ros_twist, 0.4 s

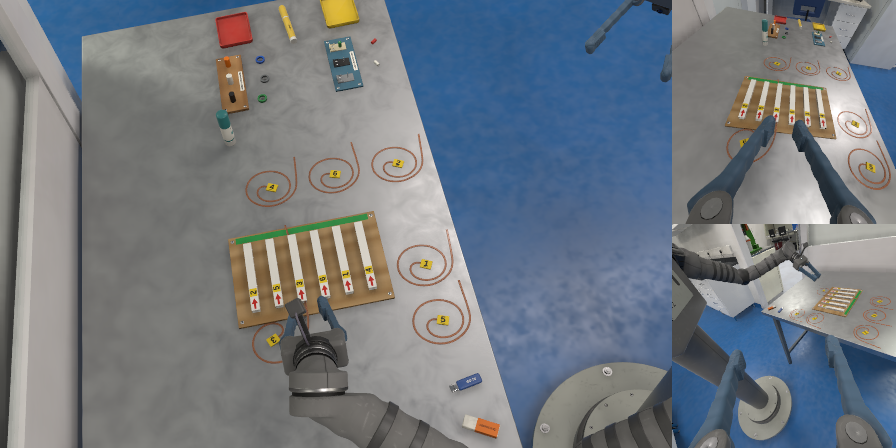R 349 -306 286, 17 89 -43, 98 -21 -6, 124. L 707 285 130, 45 -68 -58, -84 -55 -1, 28. Camera 340 752 1326, 28 -45 -85, -91 -42 -8

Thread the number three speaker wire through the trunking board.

right_twist: {linear: {x: 0.000, y: 0.000, z: 0.000}, angular: {x: 0.00, y: 0.00, z: 0.00}}
right_gripper: {position: 0.124}
left_twist: {linear: {x: -0.025, y: 0.023, z: 0.044}, angular: {x: -0.02, y: 0.00, z: -0.09}}
left_gripper: {position: 0.028}
